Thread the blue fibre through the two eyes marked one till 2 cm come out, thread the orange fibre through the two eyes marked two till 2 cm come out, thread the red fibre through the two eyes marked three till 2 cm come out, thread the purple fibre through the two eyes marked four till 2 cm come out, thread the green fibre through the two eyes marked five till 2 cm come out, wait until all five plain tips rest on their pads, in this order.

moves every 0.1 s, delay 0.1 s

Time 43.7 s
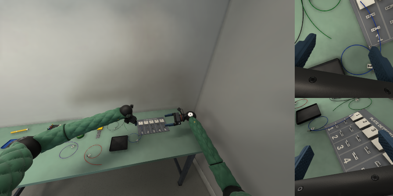C531 R541655416407534514515500599110e613670288 L464653410503589545587519454090e358606318

L467491503515516511500
L466492502515516513500
L463492502514515515500
L462494502512514516500e478483483
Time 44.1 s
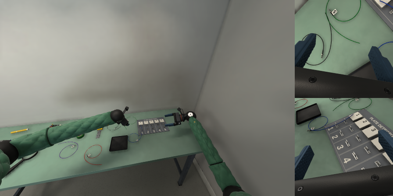C531 R541655416407534514515500599110e613670288 L450650411502578563568545442090e345600308

L462495502509515518500
L461496502506514519500
L460497501503514520500
L461498499498514520500
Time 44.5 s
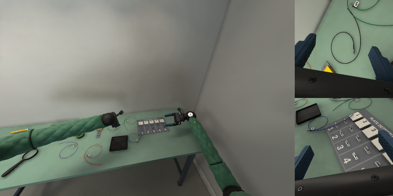C531 R541655416407534514515500599110e613670288 L433649413497569572539568437090e335592300

L460499498494514520500e489473495
L462500499491514518500e491471498
L463500498488514517500
L464501497485514515500
